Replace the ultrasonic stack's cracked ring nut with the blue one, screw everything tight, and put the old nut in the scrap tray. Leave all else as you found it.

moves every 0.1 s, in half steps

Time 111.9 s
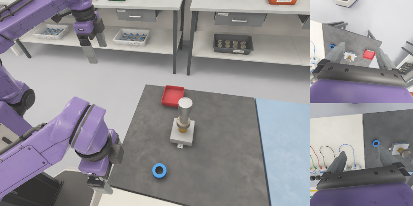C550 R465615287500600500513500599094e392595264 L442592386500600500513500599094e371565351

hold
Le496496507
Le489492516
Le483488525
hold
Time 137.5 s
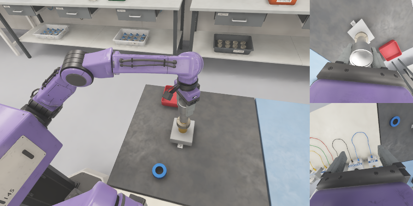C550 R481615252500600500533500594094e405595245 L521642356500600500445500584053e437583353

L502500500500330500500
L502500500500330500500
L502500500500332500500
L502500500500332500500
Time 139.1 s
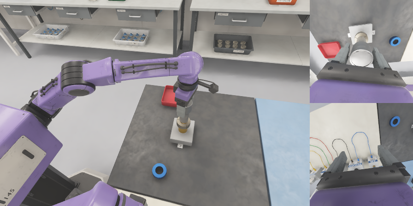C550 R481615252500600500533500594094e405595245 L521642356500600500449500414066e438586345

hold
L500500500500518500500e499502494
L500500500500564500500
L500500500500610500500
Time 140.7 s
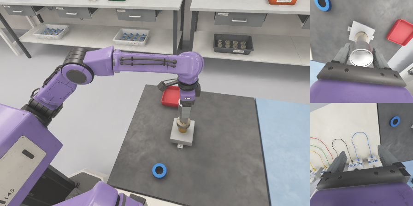C550 R481615252500600500533500594094e405596245 L521642356500600500518500598066e437583356

L500500500500668500500
L500500500500668500500
L498498500500668500500e502502529
L498498500500668500500
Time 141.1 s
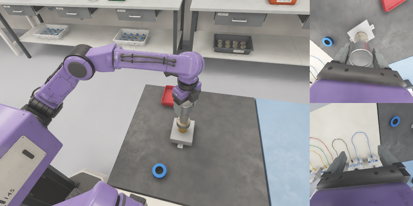C550 R481615252500600500533500594094e405596245 L521642356500600500582500557066e437583362

L500498500500668500500
L500500500500668500500
L500500500500668500500
L500500500500668500500
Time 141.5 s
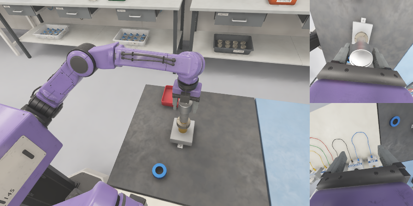C550 R481615252500600500533500594094e405596245 L521642356500600500592500461066e438584367

L500500500500668500500
L500500500500668500500
L500500500498668500500
L500498500498668500500
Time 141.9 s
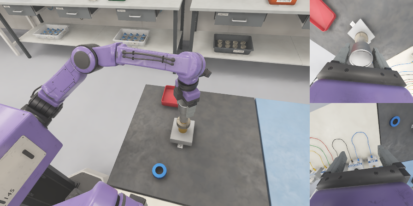C550 R481615252500600500533500594094e405596245 L521642356499600500527500404066e439587372

L500498500498668500500
L500498500498648498500
L500500500500602498500
L500500500500556498500
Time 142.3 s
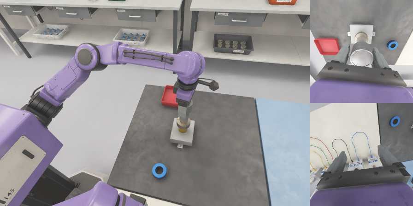C550 R481615252500600500533500594094e405596245 L521642356500600500456500410066e440589377

hold
hold
hold
hold
L500500500500500500460
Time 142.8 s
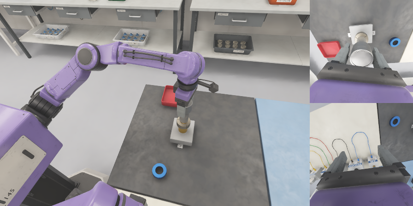C550 R481615252500600500533500594094e405596245 L521642356500600500451500413066e440590377

L500500500500500500460
L500500500500500500460
L500498500500500500490
L500500500500482500490
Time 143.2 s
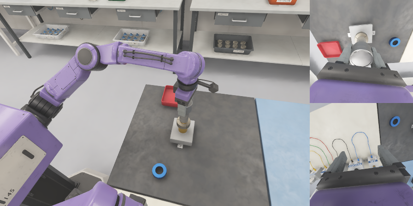C550 R481615252500600500533500594094e405596245 L521642356500600500451500413053e440590377

L500500500500436500490
L500498500500388500500
L500498500500354502500
L500498500500340502500
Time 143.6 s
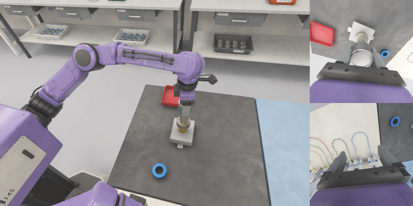C550 R481615252500600500533500594094e405596245 L521642356500600500504500400053e439588375

L500498500500334500500
L500498500500332500500
L500498500500332500500
L500498500500332500500
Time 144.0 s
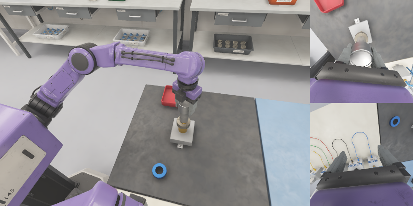C550 R481615252500600500533500594094e405596245 L521642356500600500580500440053e438585369

L500498500500332500500
L500500500500332500500
L500500500500332500500
L500500500500332500500
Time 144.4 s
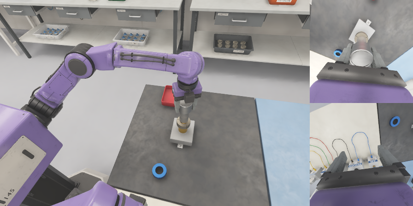C550 R481615252500600500533500594094e405596245 L521642356500600500597500525053e437583364

L500500500500332500500
L500500500500332500500
L502500500500332500500
L502500500500332500500
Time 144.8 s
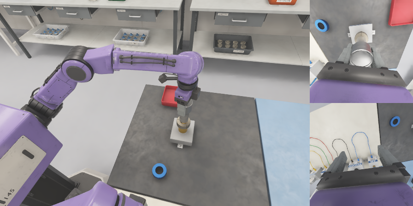C550 R481615252500600500533500594094e405596245 L521641356500600500541500591053e437582358

L502500500500332500500
L502500500500332500500
L502500500500332500500
L502500500500332500500
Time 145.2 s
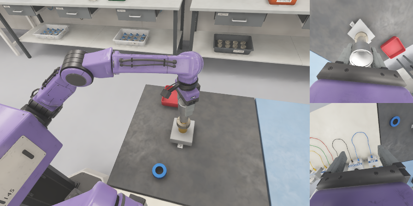C550 R481615252500600500533500594094e405596245 L521641356500600500465500594053e437583354

L502500500500332500500
L502498500500332500500
L502496500500332500500
L502494500500332500500e504508472
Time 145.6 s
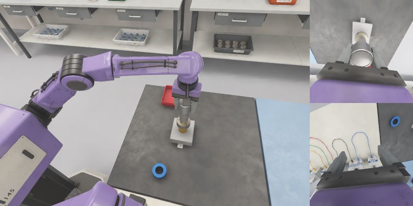C550 R481615252500600500533500594094e405596245 L521641356500600500402500520053e437584350

L502492500500332500500
L500490500500332500500
L500488500500332500500
L500488500500350500500
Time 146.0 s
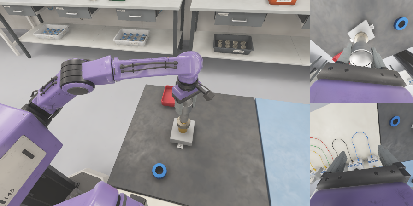C550 R481615252500600500533500594094e405595244 L521641356500600500423500437053e437585346

L500488500500396500500
L500488500500442500500
hold
hold
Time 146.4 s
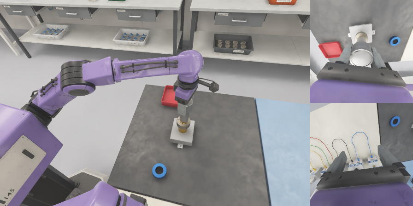C550 R481615252500600500533500594094e405595244 L521640356500600500449500414053e437585345

hold
hold
L498484500e502508490
Re502504502 L498474502e504512482
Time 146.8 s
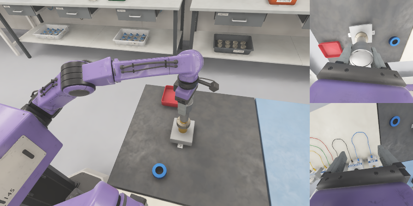C550 R481615252500600500533500594094e405595244 L521640356500600500449500414053e437585345

L498466502e508520473
L498464500e511526468
L496468497e510522473
hold
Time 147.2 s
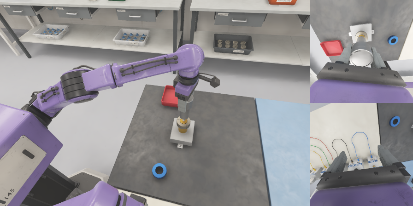C550 R481615252500600500533500594094e405595245 L521635356500600500449500414053e439589340

hold
hold
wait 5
L496494499
hold
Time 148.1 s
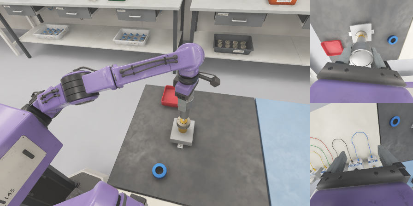C550 R481615252500600500533500594094e405595245 L521634356500600500449500414053e439589339

hold
hold
L498496500
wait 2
L471496502500528500500
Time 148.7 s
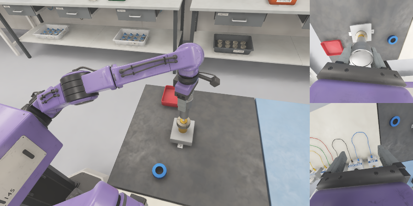C550 R481615252500600500533500594094e405595245 L521634356500600500449500414053e439589339

L443496507500558500500
L418500510500598500500
L406508511502624500500
L406524511502642500500e425442470
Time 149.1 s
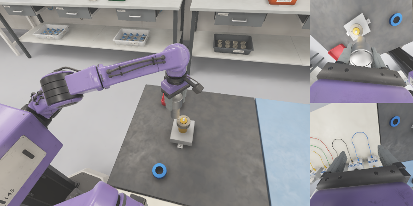C550 R481615252500600500533500594094e405595245 L509635357501600500414501449053e431583332

L410542512502650502500e422430504
L416556511502654502500e427430526
L423566508500658502500
L429572506500658500500
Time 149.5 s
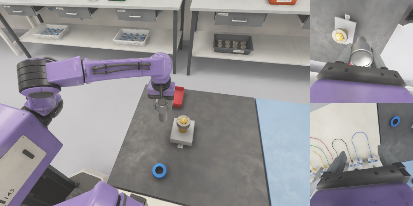C550 R481615252500600500533500594094e405595245 L497645359500600500404500527053e419574333

L436576503500658500500
L442582504500656500500
L448582504502652500500e486480530
L456574503500624500500e494488527
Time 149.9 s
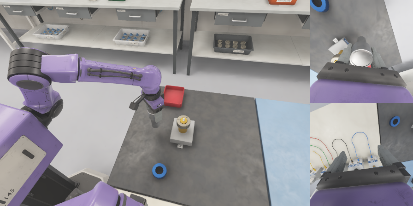C550 R481615252500600500533500594094e405595245 L489658360500600500454500589053e415569338

L465560503500590500500
L477538501500554500500
hold
L494504499
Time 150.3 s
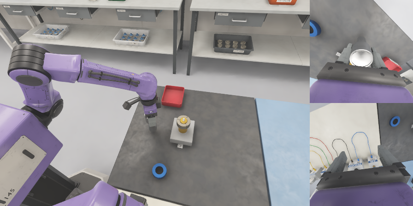C550 R481615252500600500533500594094e405595245 L485664360500600500483500599053e414568340

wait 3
L500496500
hold
hold
L502496500
hold
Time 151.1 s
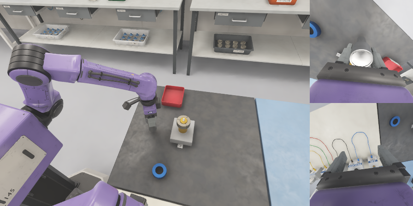C550 R481615252500600500533500594094e405595245 L485665360500600500484500599053e414568340

hold
hold
hold
L498514500500538500500
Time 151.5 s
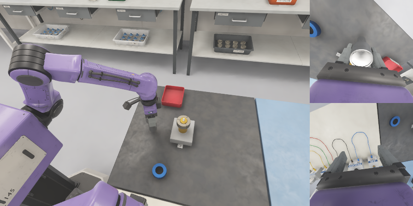C550 R481615252500600500533500594094e405595245 L485665360500600500484500599053e415568340

L498530500500570500500
L498538500500572500500
L498532500
L498518500
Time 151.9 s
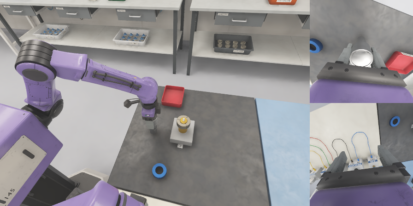C550 R481615252500600500533500594094e405595245 L485670360500600500516500599053e417568345

hold
hold
hold
hold
L500504500500500502525
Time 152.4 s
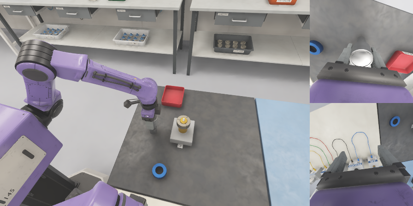C550 R481615252500600500533500594094e405595245 L485671360500600500518500598053e417568345

hold
hold
L500500500
L500486500500514500500
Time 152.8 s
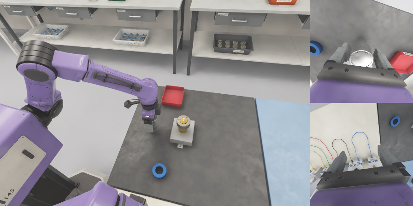C550 R481615252500600500533500594094e405595245 L485671360500600500518500598078e418569345

L500460500500540500500
L500436500500576500500
L500422500500608500500e461472551
L511422498500632500500e470478563
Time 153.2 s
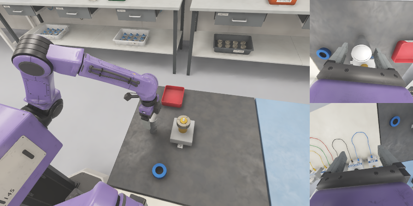C550 R481615252500600500533500594094e405595245 L485664360500600500548500588078e414566350

L531432496500644500500e494490570
L552446495500650500500e519506575
L571462492500650500500e541520576
L579476492500652500500e556534573
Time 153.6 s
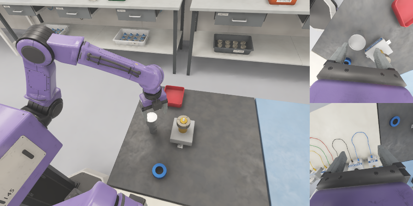C550 R481615252500600500533500594094e405595245 L491654359500600500596500529078e415565361

L584484491500652500500e564544566
L586492491498652498500e569552559
L586496491498650498500e571560552
L586502491498650498500
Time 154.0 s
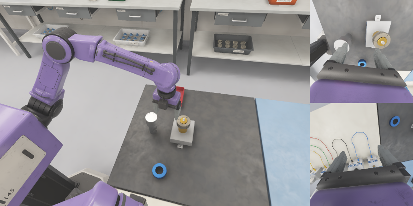C550 R481615252500600500533500594094e405595244 L504652358499600500587501450078e426573370

L586508491500650498500
L581520492500650498500
L571536492500650498500
L552552495498652500500
